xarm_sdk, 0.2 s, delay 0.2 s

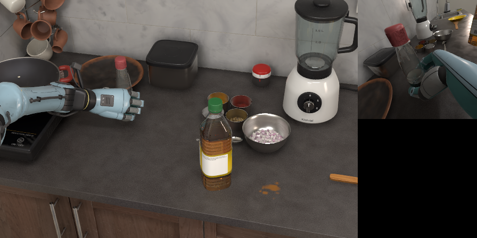R 791 -653 918, 58 -50 -65, -64 -77 3, 43, tips 18 24 148, 25 85 149, 5 87 150, -15 83 144, -33 83 130. Camera -629 -103 2005, 70 -36 -61, -49 -87 -4
arm.set_servo_cartesian([791.1, -653.2, 918.3, 177.2, -49.6, -37.4])
arm.set_gripper_position(324)
arm.move_thumb(18.1, 24.5, 148.1)
arm.move_index(25.4, 84.7, 149.0)
arm.move_middle(4.7, 86.9, 149.6)
arm.move_ring(-15.0, 83.5, 144.0)
arm.move_little(-32.9, 82.7, 130.3)

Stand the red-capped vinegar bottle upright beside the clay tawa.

arm.set_servo_cartesian([789.2, -652.0, 916.0, 177.2, -49.5, -37.3])
arm.set_gripper_position(319)
arm.move_thumb(18.2, 23.4, 148.0)
arm.move_index(25.3, 85.6, 148.9)
arm.move_middle(4.7, 87.8, 149.4)
arm.move_ring(-15.0, 83.2, 144.0)
arm.move_little(-32.9, 82.5, 130.3)
